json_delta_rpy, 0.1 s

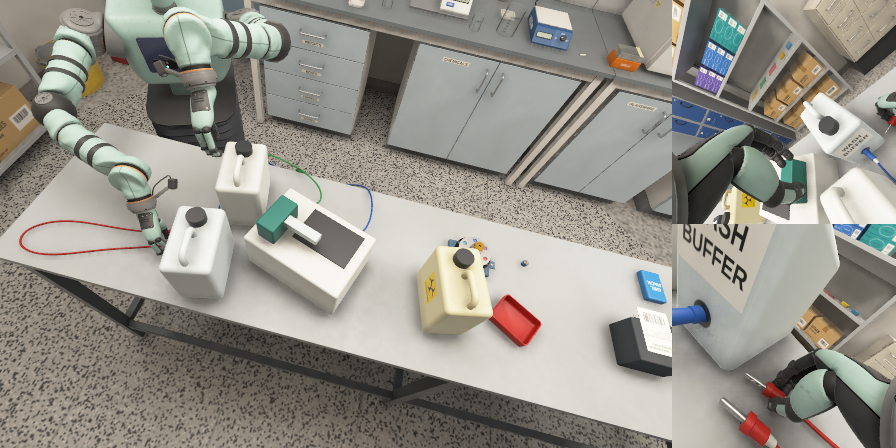R 705 -41 13, 2 20 -98, 100 -7 1, 10, tips 12 30 104, 21 51 106, 5 52 104. L 653 136 312, 2 20 -98, -100 8 0, 28, tips 13 -19 104, 20 -59 106, 5 -60 105. Base. Camera 1198 223 853, -50 20 -85, 20 97 11

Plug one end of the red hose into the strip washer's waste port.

{"right": {"position": {"x": -0.5, "y": -1.3, "z": 9.0}, "rotation": {"roll": -0.1, "pitch": -0.2, "yaw": 0.0}, "grip": 0.00, "thumb": {"thumb_x": 0.3, "thumb_y": -1.6, "thumb_z": 1.3}}, "left": {"position": {"x": 0.5, "y": -0.2, "z": -0.2}}}
